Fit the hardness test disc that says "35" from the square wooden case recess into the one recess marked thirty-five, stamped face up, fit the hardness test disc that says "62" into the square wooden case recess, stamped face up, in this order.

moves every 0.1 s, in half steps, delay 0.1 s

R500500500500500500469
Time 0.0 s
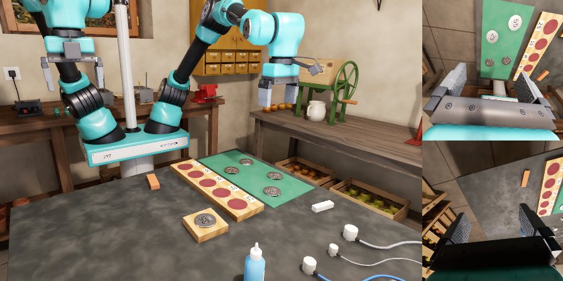C520 R417523404500600500584500554094 L546538435500600500415500447094

R510506496503508500500
R527514490508522497500
R547524482511532497500
R564532476514536497500
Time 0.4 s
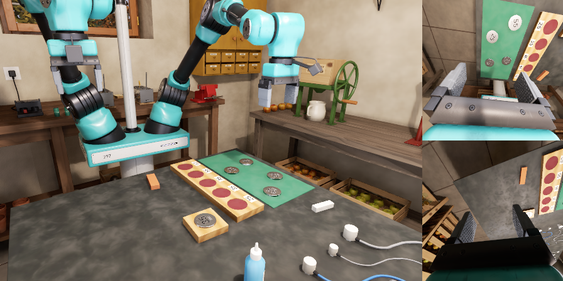C520 R421525403502600504589497545067 L546538435500600500415500447094

R578538470514540497500
R583542467514542497500
R588544466516542496500
R589544465516542496500
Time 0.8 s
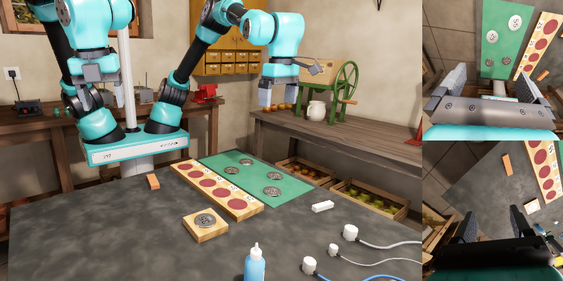C520 R438534396506599514599492515063 L546538435500600500415500447094

R589542465516544496500
R589544465517546497500
R589544465516544496500
R589544465517544494500
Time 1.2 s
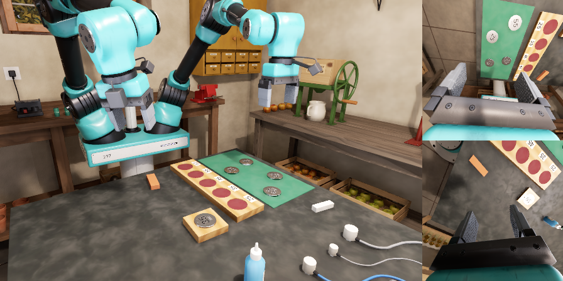C520 R455542389513597522598490484063 L546538435500600500415500447094

R588542463517544494500
R588544463516544496500
R586548465516544496500
R582552466514542497500
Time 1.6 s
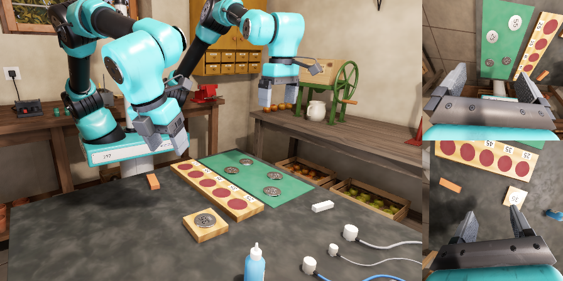C520 R478553380526592528585492448063 L546538435500600500415500447094

R579560466513540496500
R574566469513538496500
R558574473513536496500
R540574483510534496500
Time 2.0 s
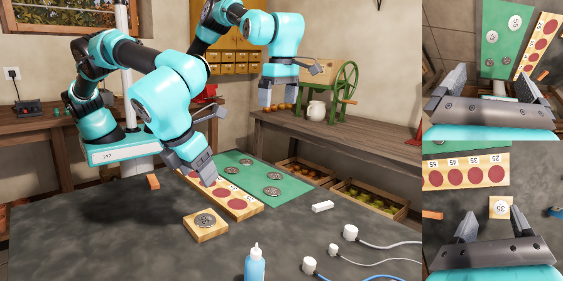C520 R494567374537589529565498424063 L546538435500600500415500447094

R520562489507524496500
R507550496
R500528497
R500510500
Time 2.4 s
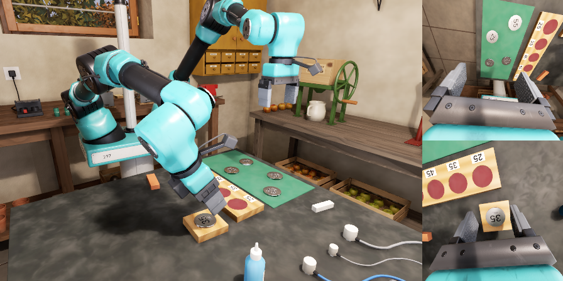C520 R498579372542586527554500416063 L546538435500600500415500447094

hold
hold
R500500500
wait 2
R500514500
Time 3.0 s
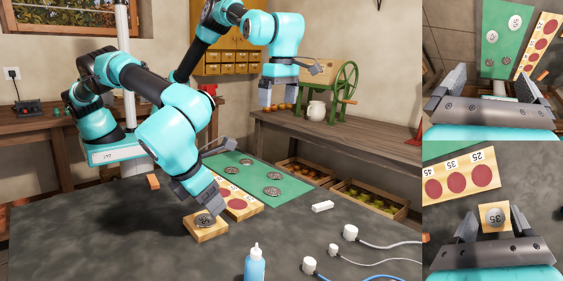C520 R498580372542586527554500416063 L546538435500600500415500447094

R501528501
R501534501
R503528500
R501522499
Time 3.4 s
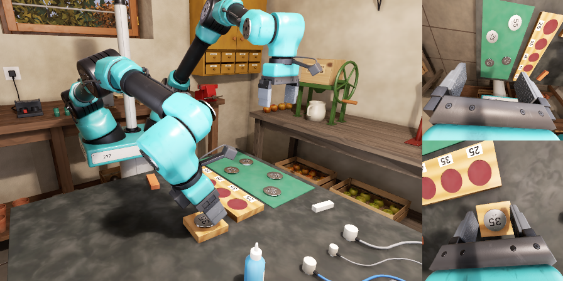C520 R499586372542586527554500416063 L546538435500600500415500447094

R500516500
R499510501
R500506500
hold
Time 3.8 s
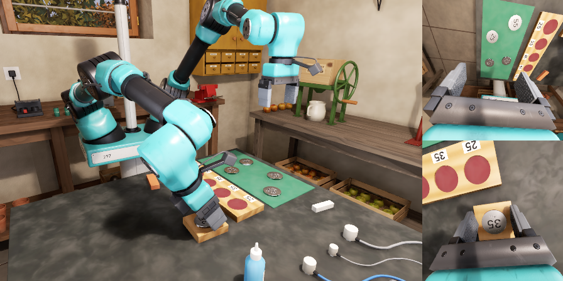C520 R499588372542586527554500416063 L546538435500600500415500447094

hold
hold
R500502500501500501496
R500500500501500501475
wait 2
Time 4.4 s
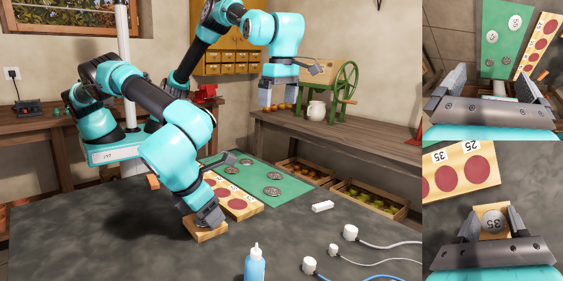C520 R499588372542587527554500416050 L546538435500600500415500447094

hold
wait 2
R501494501
R501486501
R501470504
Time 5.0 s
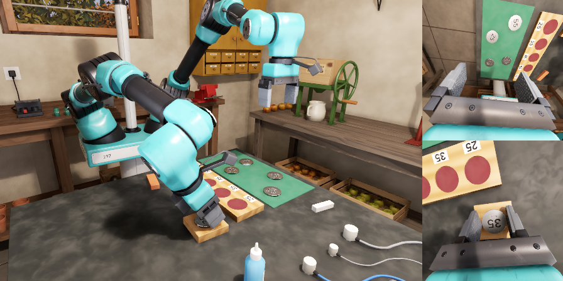C520 R499588372542587527554500416049 L546538435500600500415500447094

R503460511
R509460537
R516470561
R521480581
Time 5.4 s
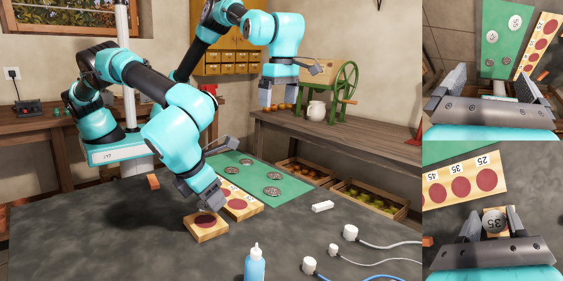C520 R500580378542587527554500416049 L546538435500600500415500447094

R524494589
R521502583
R517508568
R511516548
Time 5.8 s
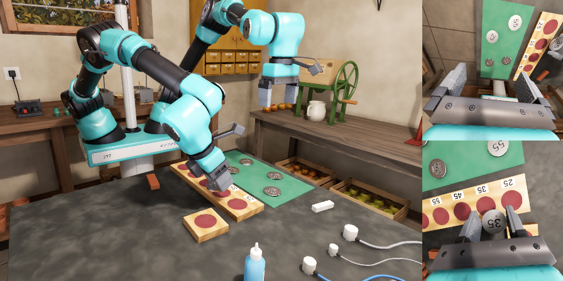C520 R505579396542587527554500416049 L546538435500600500415500447094

R507522527
R503518511
R500510503
R499504499
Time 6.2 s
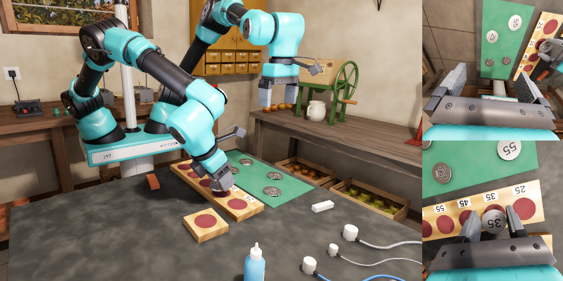C520 R507583401542587527554500416049 L546538435500600500415500447094

hold
hold
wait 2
R511508506501500496500
R520516508503500494500
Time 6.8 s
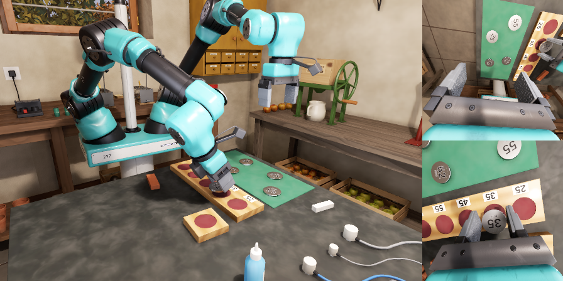C520 R506583401542587527554500416049 L546538435500600500415500447094

R514518506504500493500
R504514501504500493500
R499510499503500494500
R499506501
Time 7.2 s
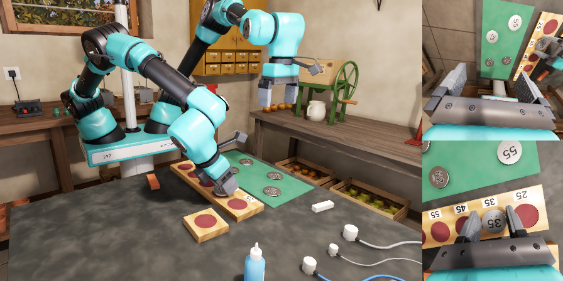C520 R509587402546584530554500416049 L546538435500600500415500447094

R499506499
hold
R496504499499500504500
R494504500497500506500
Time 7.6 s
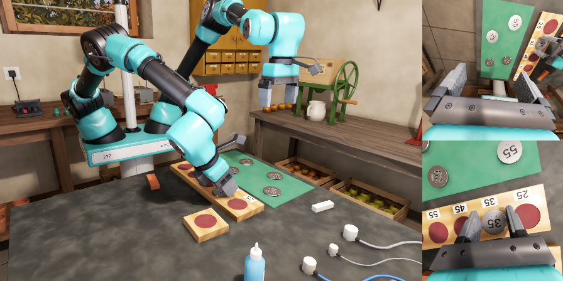C520 R509588402547583530554500416049 L546538435500600500415500447094

R499504499496500507500
R501502499494500508500
hold
hold
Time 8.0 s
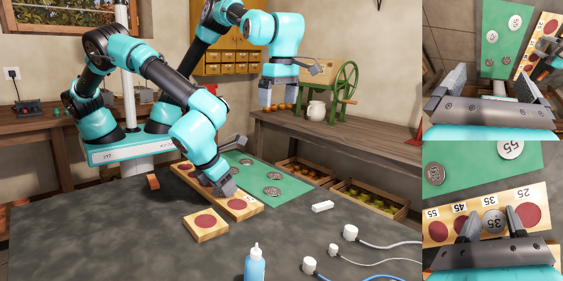C520 R508588402543586528554500416049 L546538435500600500415500447094

hold
R500500500499500501510
R500500500499500501508
hold
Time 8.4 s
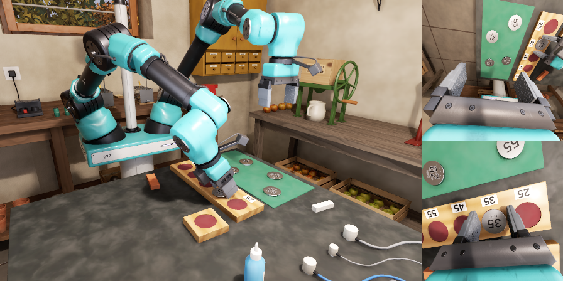C520 R509588402542587527554500416057 L546538435500600500415500447094

hold
hold
hold
R501478501500500500506
R503458508
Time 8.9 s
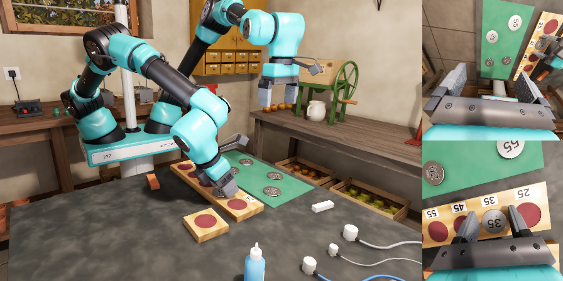C520 R509588402542587527554500416058 L546538435500600500415500447094

R509452534
R514460562
R521474583
R523492596
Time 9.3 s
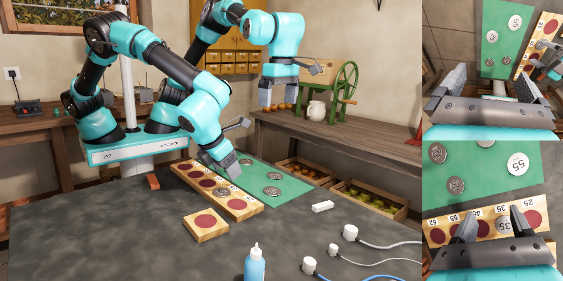C520 R510579409542587527554500416063 L546538435500600500415500447094

R524498603
R524502600
R523508590
R518518575
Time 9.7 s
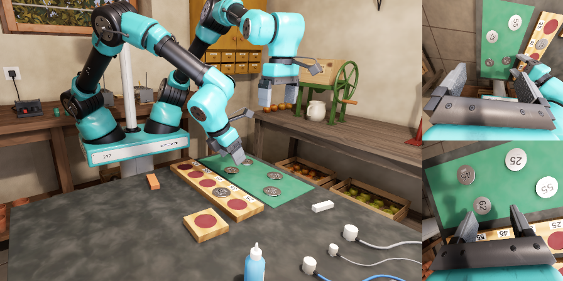C520 R516578431542587527554500416063 L546538435500600500415500447094

R510526547
R504530521
R501520507
R500506500
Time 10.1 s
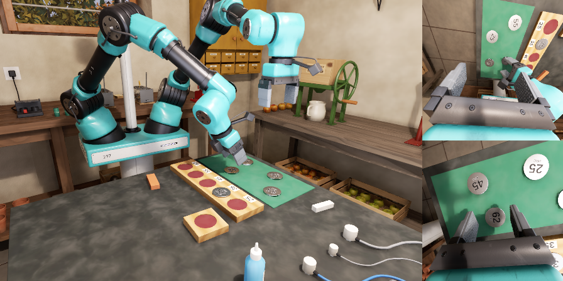C520 R518583442542587527554500416063 L546538435500600500415500447094

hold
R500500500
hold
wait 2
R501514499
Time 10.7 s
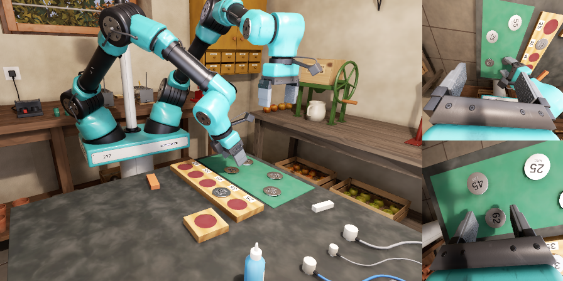C520 R518584442542587527554500416063 L546538435500600500415500447094

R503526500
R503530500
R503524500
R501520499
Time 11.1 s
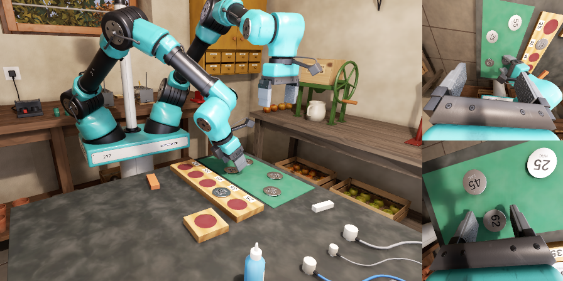C520 R519589442542587527554500416063 L546538435500600500415500447094

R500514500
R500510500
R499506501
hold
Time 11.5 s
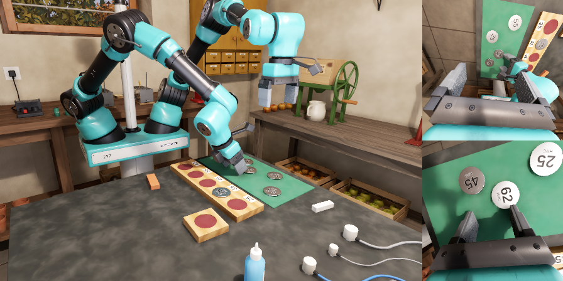C520 R519592442542587527554500416063 L546538435500600500415500447094

R500502500
hold
hold
R501488501 L517500511
R507472501 L535500524
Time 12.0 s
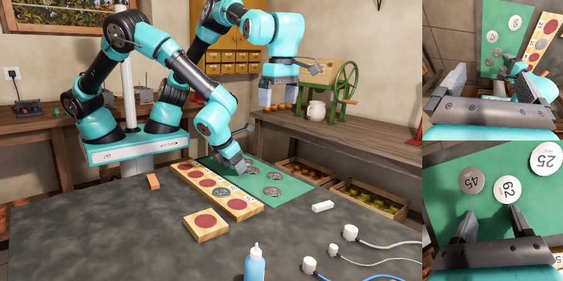C520 R519592442542587527554500416063 L546538435500600500415500447094

R528466503500494500500 L550500532
R545474503500486500500 L554500534
R555486504500482500500 L551500531
R555494504500480500500 L537500523
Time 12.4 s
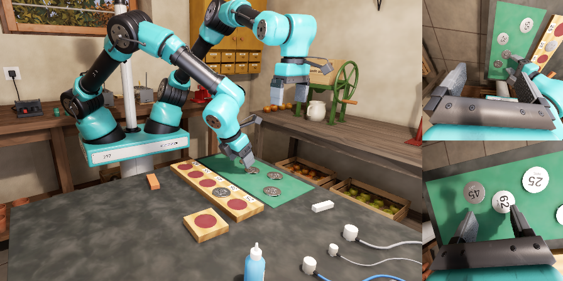C520 R526586443540587530560500420063 L557538442500600500415500447094

R544500504501482499500 L517500511
R531498503501484499500 L504500504
R516498501500490500500
hold
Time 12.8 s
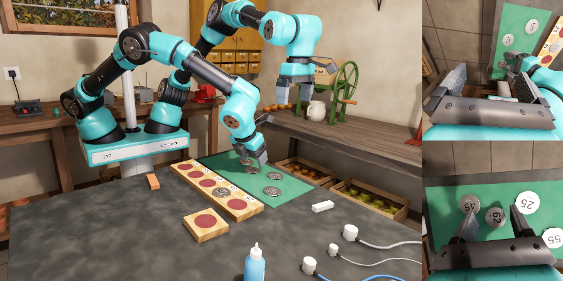C520 R535585444536587535570500429063 L560538444500600500415500447094

hold
hold
hold
R501512499
R503522500
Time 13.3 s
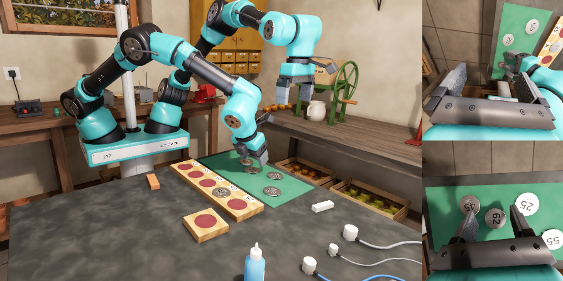C520 R535585444535587535570500429063 L560538444500600500415500447094

R503526500
R501522499
R500518500
R500512500
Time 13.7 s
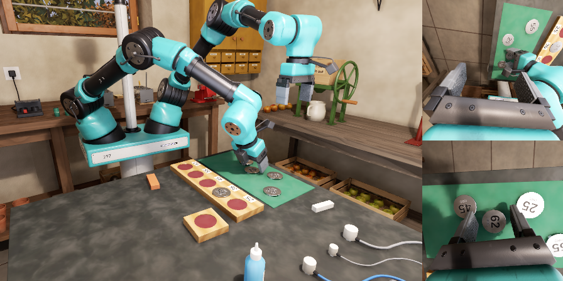C520 R535591443535587535570500429063 L560538444500600500415500447094

R500510500
R500506500
hold
hold
hold
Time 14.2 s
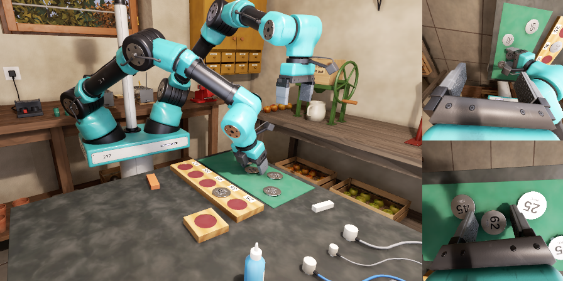C520 R535592443536587535570500429063 L560538444500600500415500447094

R500500500
R500496503500500500493
hold
R500498500
hold
R500500500500500500482
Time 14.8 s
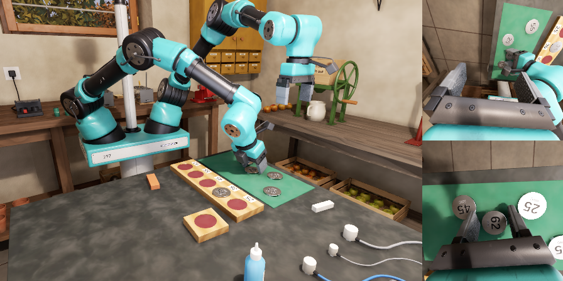C520 R535592444536587535570500429056 L560538444500600500415500447094

hold
hold
hold
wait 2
R500494500
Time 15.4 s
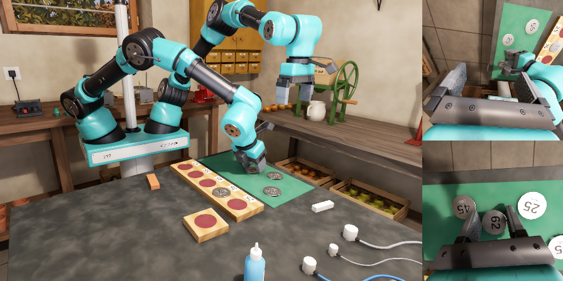C520 R535592444536587535570500429049 L560538444500600500415500447094

R500486500
R500466497
R496450490
R482446465
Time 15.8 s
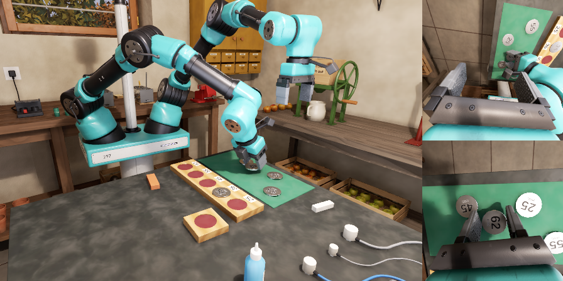C520 R535586443536587535570500429049 L560538445500600500415500447094

R467456439
R457470418
R450490408
R448500402
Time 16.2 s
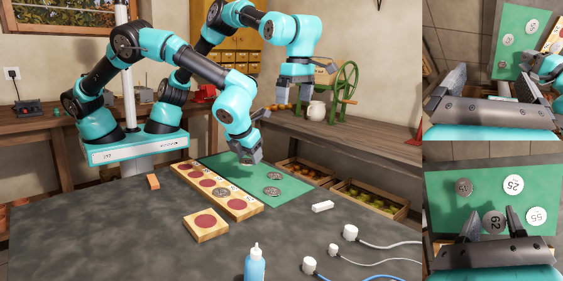C520 R527578429536587535570500429049 L560538444500600500415500447094

R450500405
R450500402
R449500404
R450500405
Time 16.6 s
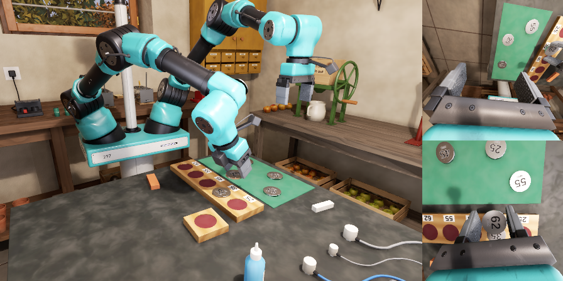C520 R516578407536587535570500429049 L560538444500600500415500447094

R449500404
R449502404
R450500405500500500500
R455504412
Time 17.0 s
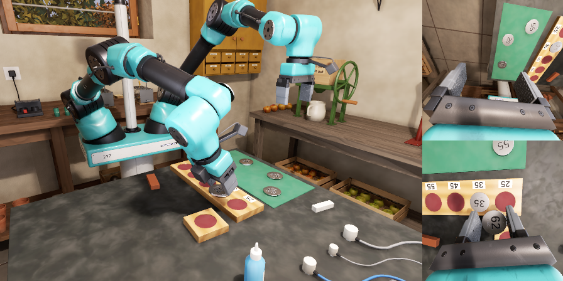C520 R506578389536587535570500429049 L560538444500600500415500447094

R460508424
R472518446
R483524469
R493520484
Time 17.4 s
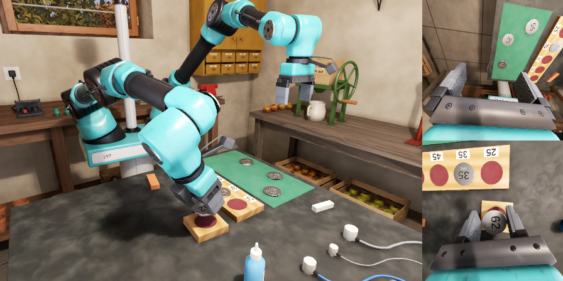C520 R497580373536587535570500429049 L560538444500600500415500447094

R499512496
hold
hold
R500500500
hold
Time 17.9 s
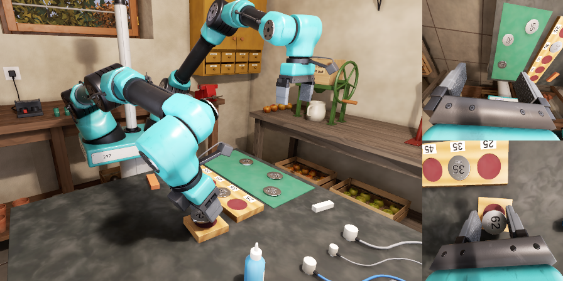C520 R496583371536587535570500429049 L560538444500600500415500447094

hold
R510508510503500497500
R517516517506500494500
R513518513507500493500
R504514504506500494500
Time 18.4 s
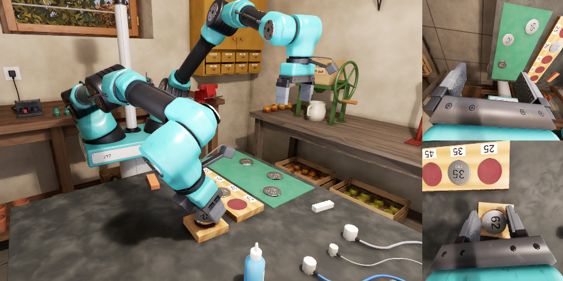C520 R499586373538585537570500429049 L560538445500600500415500447094

R500510500504500496500
R499508499
R499506496
hold
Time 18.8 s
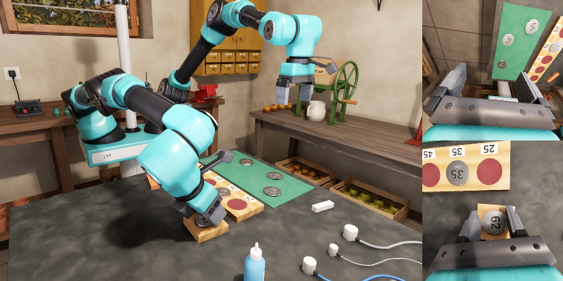C520 R499588373540583539570500429049 L560538445500600500415500447094

R497504497497500503500
R494504500496500504500
R499504501494500506500
R500504500493500507500
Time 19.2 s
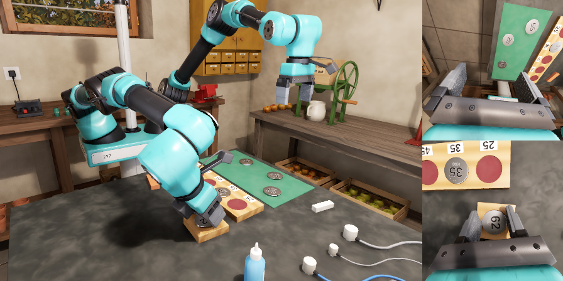C520 R498588373538585537570500429049 L560538444500600500415500447094

hold
R501502501500500503500
hold
hold
